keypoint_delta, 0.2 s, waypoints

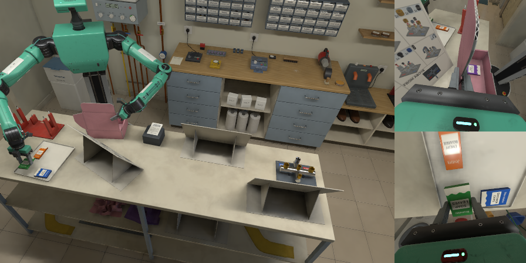R -976 1246 987, -2 99 -12, 99 1 -10, 53. L -502 1122 1262, -82 57 1, 4 5 100, 7. Base. Camera 1308, 3 70 72, 100 -4 0

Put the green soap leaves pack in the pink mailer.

R499499500510501499490501501 L499505500500501493501502507 B500500500
